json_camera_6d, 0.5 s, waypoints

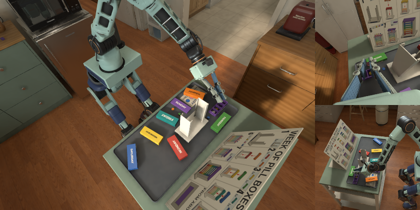R 283 -36 729, 54 84 11, -79 54 -29, 13. Camera 717, -9 -57 -82
{"arm": {"position": [0.283, -0.036, 0.729], "rotation": [0.305, -0.065, -0.950, -0.788, 0.544, -0.290], "gripper": 0.013}}

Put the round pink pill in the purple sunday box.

{"arm": {"position": [0.312, -0.024, 0.797], "rotation": [0.307, -0.066, -0.950, -0.784, 0.547, -0.292], "gripper": 0.008}}
